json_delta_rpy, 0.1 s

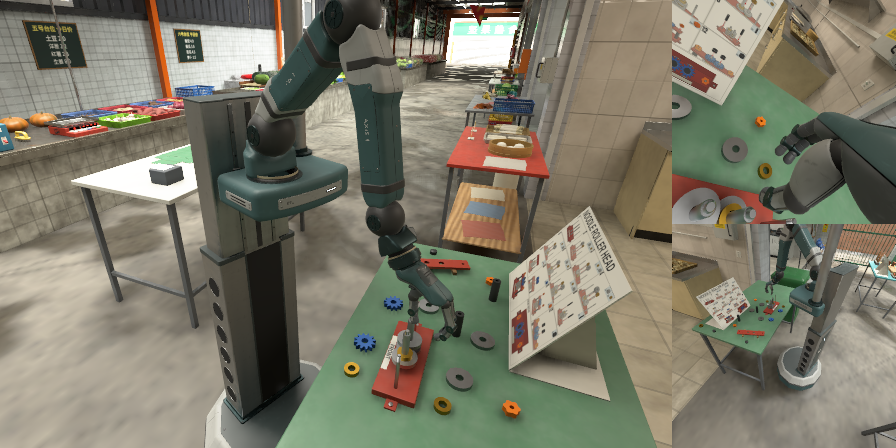R 519 25 147, 0 0 -100, 100 2 0, 42, tips 15 18 124, 24 76 125, 7 75 125. Base. Camera 795 -515 652, -64 64 -44, 70 71 1

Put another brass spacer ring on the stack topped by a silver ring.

{"arm": {"position": {"x": 12.5, "y": -3.8, "z": -9.5}, "rotation": {"roll": 0.1, "pitch": 0.1, "yaw": -0.2}, "grip": 0.42}}
